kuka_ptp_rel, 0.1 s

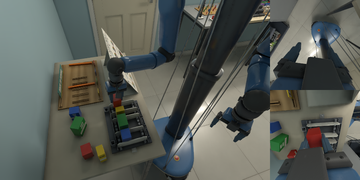R joints 13 -16 124 -2 -105 104, 329 -281 129, 4 -4 -100, -89 46 -5, 43. L joints 6 -49 144 0 -96 -6, 150 223 153, 0 0 -100, 0 -100 0, 94. Torso joints 845. Base. Camera 645 98 762, -51 -41 -76, -65 76 3

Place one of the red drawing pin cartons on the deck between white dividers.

R: PTP_REL {A1 -0.07, A2 0.09, A3 -0.65, A4 0.57, A5 -0.24, A6 2.20}
R: GRIP(40.7)
